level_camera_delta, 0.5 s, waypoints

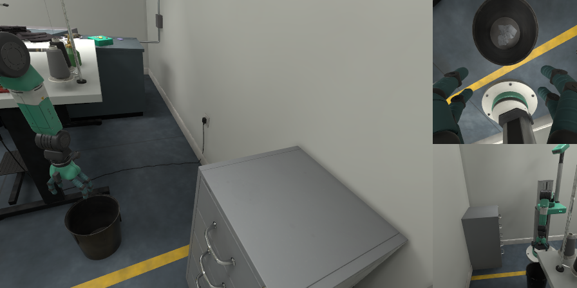R -484 736 600, 0 100 0, 100 0 -7, 106, tips 19 -61 147, 18 61 147, -18 60 147, -18 -61 147. Camera 1239, 8 58 81, 99 -13 0

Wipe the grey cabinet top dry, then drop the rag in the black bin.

done
